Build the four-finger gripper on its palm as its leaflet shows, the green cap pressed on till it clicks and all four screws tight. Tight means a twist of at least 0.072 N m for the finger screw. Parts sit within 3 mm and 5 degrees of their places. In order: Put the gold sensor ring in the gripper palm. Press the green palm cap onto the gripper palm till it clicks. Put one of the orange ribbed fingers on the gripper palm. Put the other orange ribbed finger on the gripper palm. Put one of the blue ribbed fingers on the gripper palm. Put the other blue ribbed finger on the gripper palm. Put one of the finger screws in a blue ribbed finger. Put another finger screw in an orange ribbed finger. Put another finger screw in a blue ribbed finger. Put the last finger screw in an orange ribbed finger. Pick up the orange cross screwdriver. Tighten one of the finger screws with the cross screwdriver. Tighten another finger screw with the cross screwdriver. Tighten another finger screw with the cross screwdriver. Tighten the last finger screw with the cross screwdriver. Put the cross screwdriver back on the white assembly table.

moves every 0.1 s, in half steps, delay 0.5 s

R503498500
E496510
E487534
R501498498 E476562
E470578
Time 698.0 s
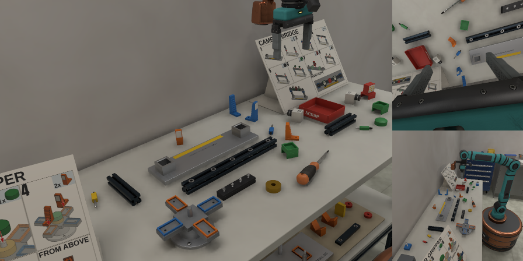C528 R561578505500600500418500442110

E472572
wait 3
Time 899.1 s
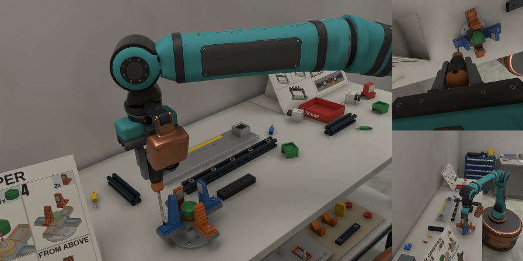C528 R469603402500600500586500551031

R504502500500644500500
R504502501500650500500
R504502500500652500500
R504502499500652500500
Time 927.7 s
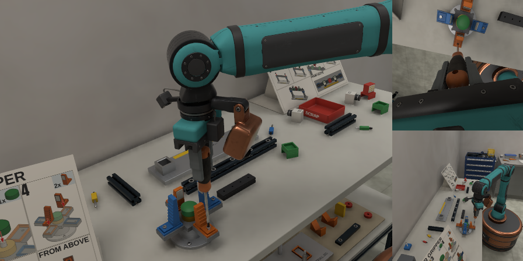C528 R493602398499600500562500579031

R504500498500650498500
R504500500500650498500
R504500499500652500500
R506500499500652500500
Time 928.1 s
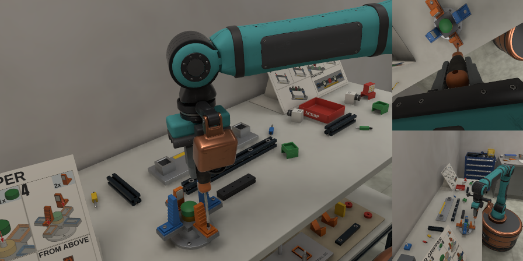C528 R493603398500600500599501511031

R506500498500652500500
R504500498500650500500
R504500497498650499500
R502500499498650499500
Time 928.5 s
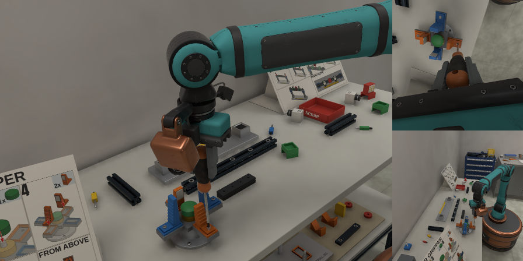C528 R493603398500600500577500436031

R504500498500650500500
R504500497500650498500
R503500497499652498500
R503500498499652498500
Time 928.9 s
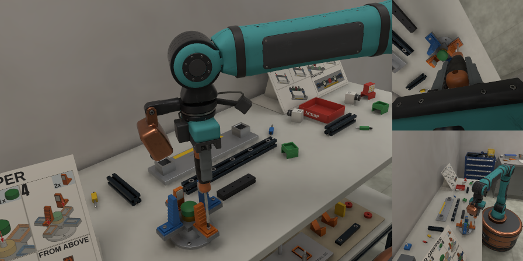C528 R494603398500600500507500400031

R503500497499652499500
R501500498500650500500
R501500498501650498500
R500500498500650498500
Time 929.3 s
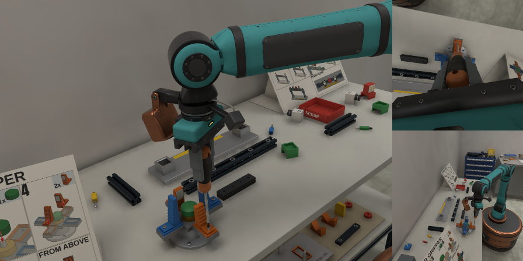C528 R494603398500600500433500426031

R502500500500650500500
R502500500500652500500
R502500499500652500500
R502500499499632498500
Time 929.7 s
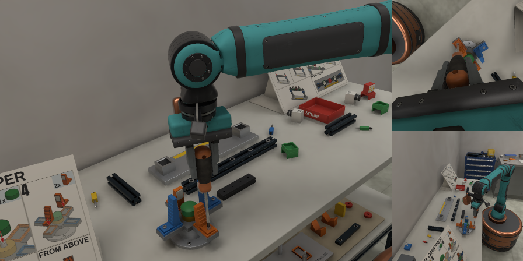C528 R494603398499600500400499497031

R503500500499588499500
hold
hold
R503500499
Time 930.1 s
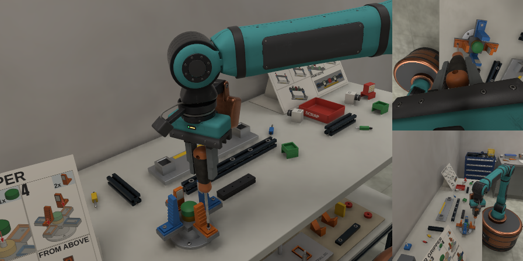C528 R494603398499600500429500570031

hold
hold
R503494499
R503488499500494500500
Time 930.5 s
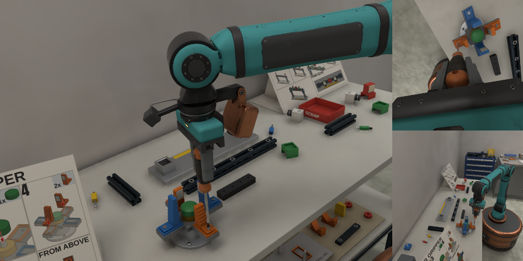C528 R494603398499600500460500592031

R503486499500456500500
R504486500500412500500
R504492500500376500500
R504496501500360500500
R503496500501354501500
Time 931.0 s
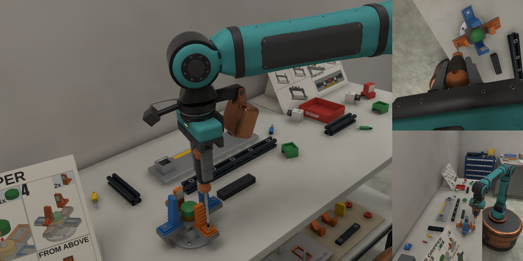C528 R493603398500600500460500592031

R504496499501352502500
R504496498501350502500
R504496499500350502500
R504496500500350502500
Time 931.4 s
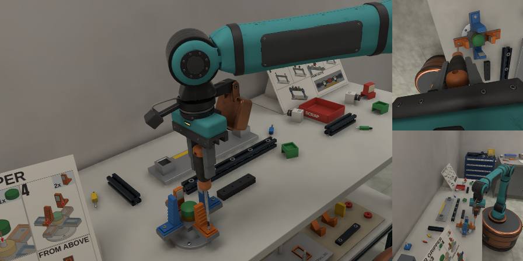C528 R494601398500600500425501566031

R504496501500350500500
R504496501500350500500
R503496499500350500500
R503498500499350501500
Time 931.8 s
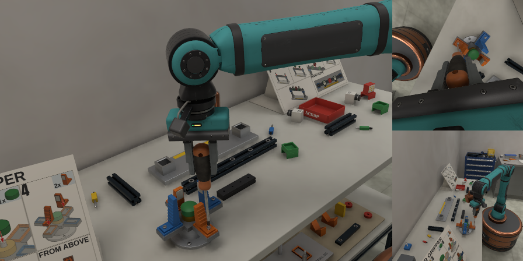C528 R494601398500600500400500492031

R503498501498350501500
R503496501500350500500
R502496502500350500500
R502496500500350500500
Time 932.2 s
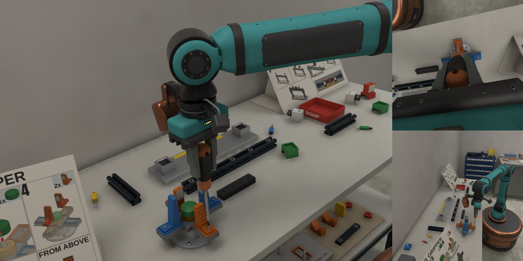C528 R494601398500600500437500423031

R502496500500350500500
R503496499500350500500
R503496500500350500500
R501496499500350500500
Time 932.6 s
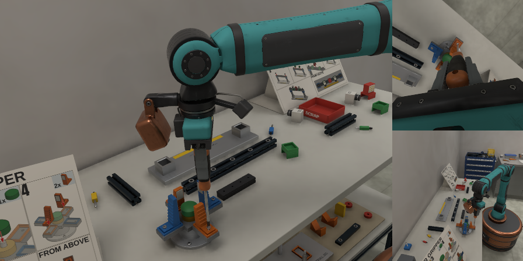C528 R494601398500600500512500401031

R502498499500350500500
R502498499500350500500
R502498500500352500500
R502502500500386500500
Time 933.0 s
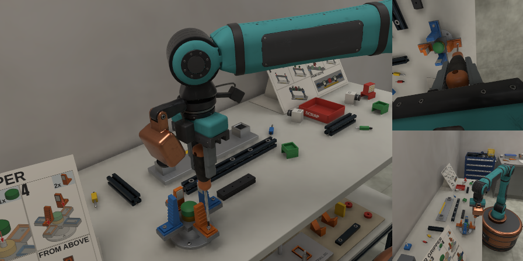C528 R494601398500600500580500440031

R502508501500430500500
R503510499
R503506499500488500500
hold
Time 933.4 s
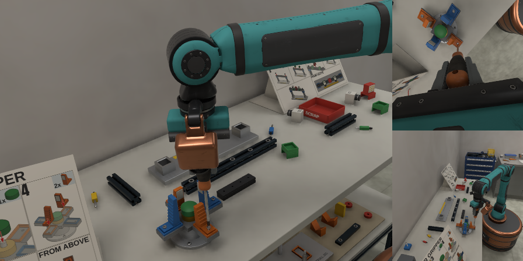C528 R494601398500600500599500516031

hold
hold
R503502499501544498500
R503502499499590497500
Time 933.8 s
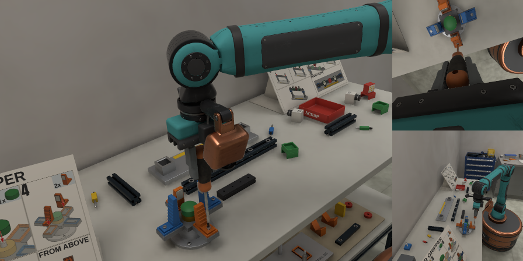C528 R493603398499600500585501553031

R503502499499628497500
R504502500498644499500
R506502499500650500500
R506502500500652500500
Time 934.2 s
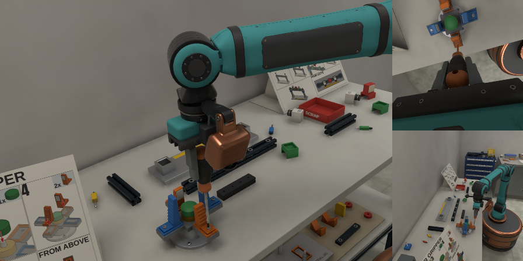C528 R493603398499600500584501554031

R504502499500652498500
R504502499499652498500
R503502498499652498500
R506502497500652500500
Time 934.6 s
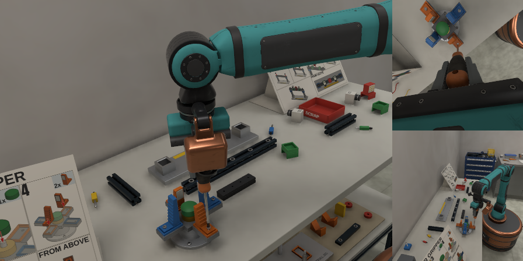C528 R493603398500600500600500494031

R504502498500652500500
R505502498500652500500
R502502498498652498500
R504502498500652498500
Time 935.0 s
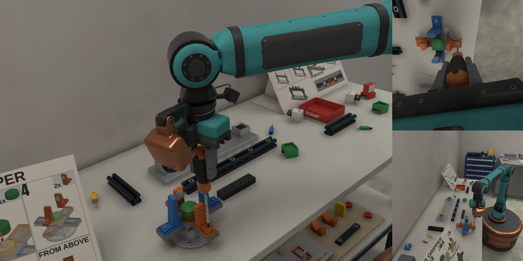C528 R494603398500600500564500424031

R504502497500652498500
R503502497500654500500
R503502498500654500500
R501502499499654499500
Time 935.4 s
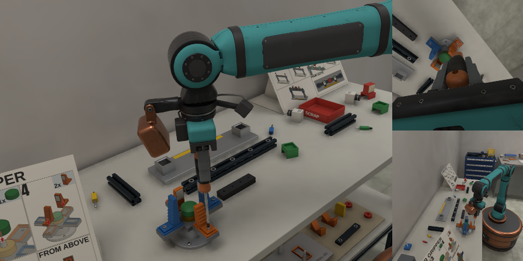C528 R494603398499600500490500401031

R501502498498652499500
R501502498499652497500
R502502498500652498500
R502502498500652498500
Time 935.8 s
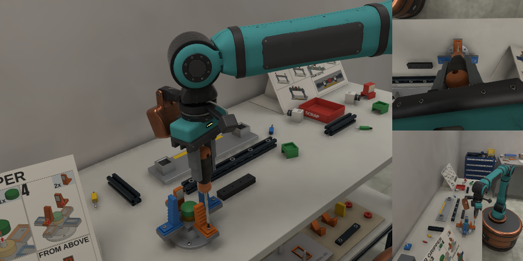C528 R494603398499600500421499439031

R502502500500652500500
R502500499499650498500
R503496500499616498500
R503488500
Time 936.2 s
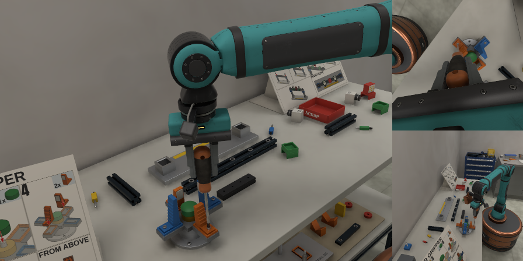C528 R494603398500600500401500515031

R503486499500498500500
R504486500500434500500
R504490500500386500500
R503494499500362500500
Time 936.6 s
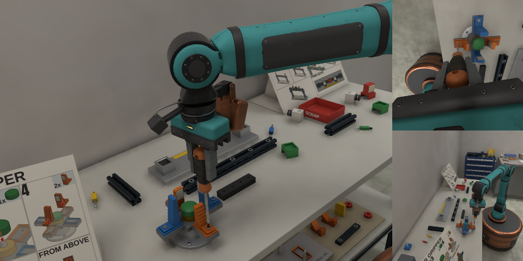C528 R494603398500600500442500581031

R503496500502354501500
R504496499501352502500
R504498500501350502500
R504496499501350502500
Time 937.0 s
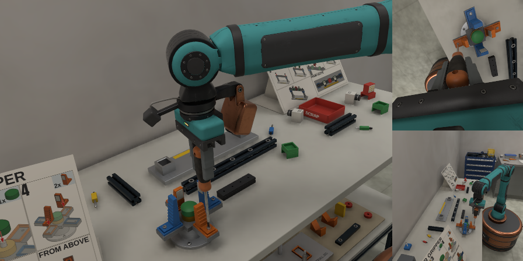C528 R494602398500600500441500581031

R504498500500350500500
R504496501500350500500
R504496501500350500500
R503496499499350502500
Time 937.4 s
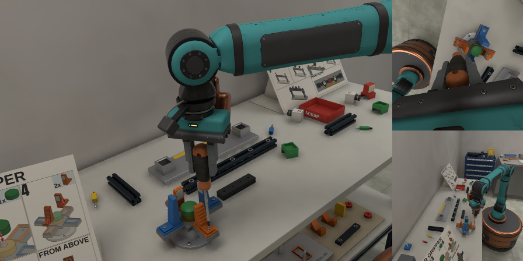C528 R494601398500600500401500516031

R503496500499350501500
R503496500498350501500
R503496501500350500500
R502496502500350500500
